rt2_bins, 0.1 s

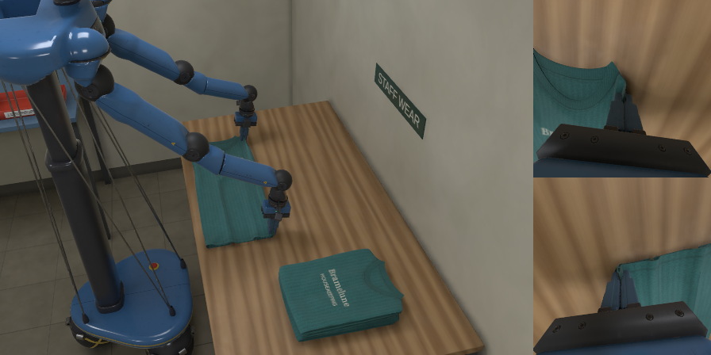R 580 -317 27, -18 1 -98, -98 0 18, 6. L 586 307 27, -17 0 -99, 99 0 -17, 5. Base. Camera 301 -1732 1389, 15 78 -61, 98 -21 -3

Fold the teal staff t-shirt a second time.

0 128 128 128 128 128 128 166 128 128 128 128 128 128 165 128 128 128
